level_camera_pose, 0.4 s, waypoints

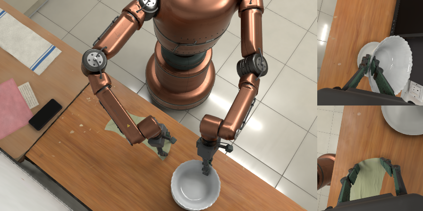R 39 1485 386, 27 96 -4, -17 1 -98, 80. L 212 1389 249, 4 88 -48, -58 -37 -72, 6. Camera 2257, 0 93 37, 100 0 0
R510871346527596496483501402080 L553847312504588452442463428006

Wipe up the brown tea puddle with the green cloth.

R516867343527596494481499402075 L553847312503587451442462428000
